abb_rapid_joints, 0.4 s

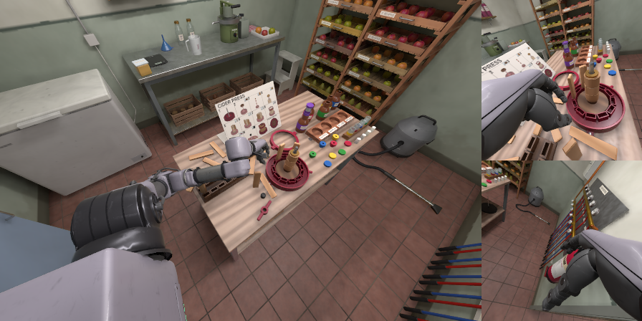R joints 32 93 125 89 -85 35, 423 -451 501, 0 0 -100, 100 0 0, 96, tips 15 -12 123, 26 105 124, 5 106 125, -16 106 122, -40 102 103. L joints -6 40 129 11 -81 75, 468 414 209, 32 -20 -93, -69 -72 -8, 13, tips 15 -27 125, 22 -66 126, 5 -43 74, -11 -40 66, -27 -37 59. Torso joints 785. Base. Head 65 54. Camera 190 66 789, 24 53 -81, 91 -42 0
T_ROB_R: MoveAbsJ [32.1,92.6,124.9,89.3,-84.5,35.1], vmax, fine, tool0;
T_ROB_R: g_MoveTo 96.0;
T_ROB_R: Set_thumb [15.0,-12.1,123.1];
T_ROB_R: Set_index [25.9,105.4,124.4];
T_ROB_R: Set_middle [5.0,106.3,125.3];
T_ROB_R: Set_ring [-16.1,106.2,121.7];
T_ROB_R: Set_little [-39.7,102.0,103.2];
T_ROB_L: MoveAbsJ [-6.2,40.0,129.1,10.8,-80.5,74.6], vmax, fine, tool0;
T_ROB_L: g_MoveTo 12.8;
T_ROB_L: Set_thumb [14.7,-26.9,124.8];
T_ROB_L: Set_index [22.2,-66.2,126.1];
T_ROB_L: Set_middle [5.0,-43.3,73.7];
T_ROB_L: Set_ring [-11.3,-39.9,65.8];
T_ROB_L: Set_little [-27.0,-37.4,59.1];
Set_torso [785.0];
Set_base [0.0,0.0,0.0];
Set_head [65.5,54.2];

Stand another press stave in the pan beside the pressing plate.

T_ROB_L: MoveAbsJ [-4.9,27.9,132.7,-1.4,-93.8,81.2], vmax, fine, tool0;
T_ROB_L: g_MoveTo 13.3;
T_ROB_L: Set_thumb [14.6,-27.0,124.8];
T_ROB_L: Set_index [22.4,-66.2,126.1];
T_ROB_L: Set_middle [5.0,-43.6,73.5];
T_ROB_L: Set_ring [-11.3,-39.9,65.9];
T_ROB_L: Set_little [-27.0,-37.6,58.5];
